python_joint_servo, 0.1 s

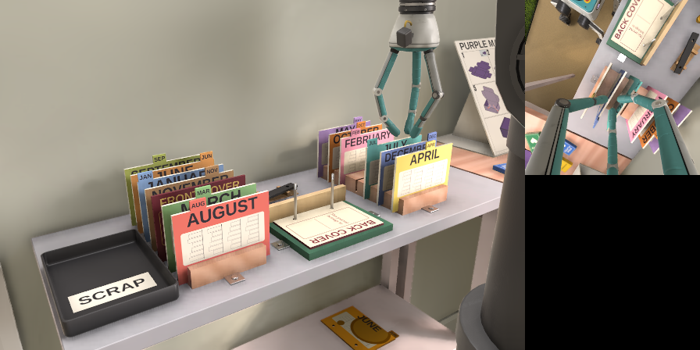R joints 24 58 -39 109 59 -90 36, 477 -388 920, 0 0 -100, 100 1 0, 21, tips 0 -17 199, 15 9 200, -14 9 200. Torso joints 531. Base. Camera -93 255 1144, 81 -47 -35, -51 -86 -2
arm.servo_j([0.424, 1.013, -0.683, 1.907, 1.028, -1.574, 0.625])
arm.gripper.move(0.021)
arm.move_thumb(0.000, -0.017, 0.199)
arm.move_index(0.015, 0.009, 0.200)
arm.move_middle(-0.014, 0.009, 0.200)
torso.move(0.531)
base.move(0.000, 0.000, 0.000)

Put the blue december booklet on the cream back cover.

arm.servo_j([0.419, 1.008, -0.688, 1.900, 1.020, -1.564, 0.623])
arm.move_index(0.015, 0.009, 0.199)
